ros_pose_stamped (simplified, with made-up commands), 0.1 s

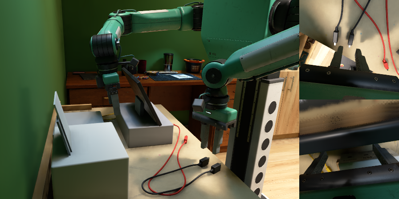R 634 -52 102, -15 4 -99, 29 96 -1, 110. L 491 268 54, 0 0 -100, 11 -99 -1, 30. Camera 988 694 372, -53 -80 -28, -84 55 4
right_pose: {position: {x: 0.6338, y: -0.0520, z: 0.1019}, orientation: {x: -0.145, y: -0.987, z: -0.008, w: 0.076}}
right_gripper: {position: 0.1100}
left_pose: {position: {x: 0.4905, y: 0.2681, z: 0.0536}, orientation: {x: -0.999, y: -0.053, z: 0.002, w: 0.003}}
left_gripper: {position: 0.0301}

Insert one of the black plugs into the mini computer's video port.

right_pose: {position: {x: 0.6338, y: -0.0522, z: 0.1018}, orientation: {x: -0.145, y: -0.986, z: -0.008, w: 0.076}}
left_pose: {position: {x: 0.4911, y: 0.2676, z: 0.0344}, orientation: {x: -0.998, y: -0.056, z: 0.003, w: 0.005}}
